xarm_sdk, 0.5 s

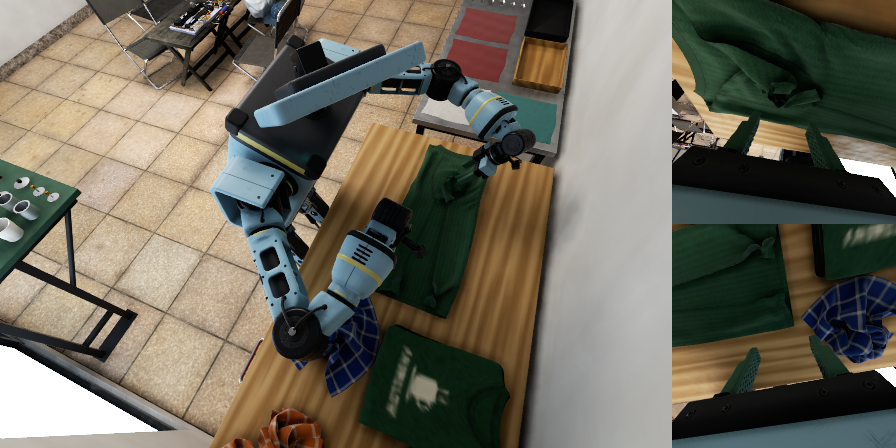R 372 -206 1011, 0 -1 -100, 1 -100 1, 69. L 518 241 918, -50 -2 -86, 1 -100 2, 64. Base. Camera 439 -593 1852, -24 45 -86, 92 38 -5
right.set_servo_cartesian([372.2, -205.8, 1010.7, 179.7, 0.0, 0.8])
right.set_gripper_position(532)
left.set_servo_cartesian([517.9, 240.7, 917.6, 178.8, 30.3, 0.0])
left.set_gripper_position(495)
base.move(0.0, 0.0, 0.0)

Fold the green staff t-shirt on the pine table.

right.set_servo_cartesian([372.0, -205.9, 1010.4, 179.7, 0.0, 0.8])
left.set_servo_cartesian([524.5, 242.3, 904.3, 179.3, 31.9, 0.2])
